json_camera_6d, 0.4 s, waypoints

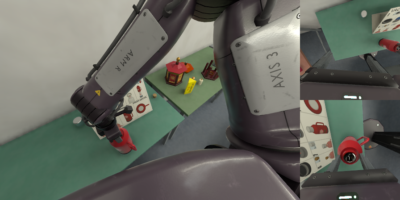R -155 157 462, 0 61 79, 56 65 -51, 61. L -537 88 196, 0 62 79, 95 -24 19, 110. Base. Head -18 52. Camera 680, 0 -61 -79
{"right": {"position": [-0.155, 0.157, 0.462], "rotation": [0.827, -0.446, 0.344, 0.563, 0.654, -0.505], "gripper": 0.061}, "left": {"position": [-0.537, 0.088, 0.196], "rotation": [-0.308, -0.750, 0.585, 0.951, -0.243, 0.190], "gripper": 0.110}, "base": [0.000, 0.000, 0.000], "head": [-0.313, 0.908]}

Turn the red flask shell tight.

{"right": {"position": [-0.155, 0.157, 0.462], "rotation": [0.129, -0.786, 0.605, 0.992, 0.103, -0.077], "gripper": 0.061}, "left": {"position": [-0.537, 0.088, 0.196], "rotation": [-0.308, -0.751, 0.585, 0.952, -0.242, 0.190], "gripper": 0.110}, "base": [0.000, 0.000, -0.001], "head": [-0.310, 0.908]}
